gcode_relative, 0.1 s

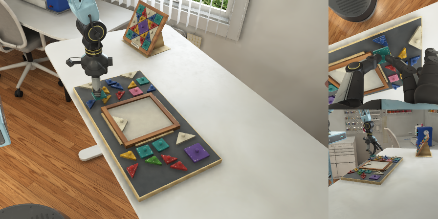R 508 172 100, 3 7 -100, 35 93 7, 8, tips 0 -16 176, 30 114 166, 0 15 178, -30 114 166. Base. Camera 229 -751 822, 42 63 -65, 87 -49 8

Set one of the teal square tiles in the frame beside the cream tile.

G91 G1 X8.1 Y-19.0 Z-0.5 A-0.2 B0.0 C-0.2 S0.0
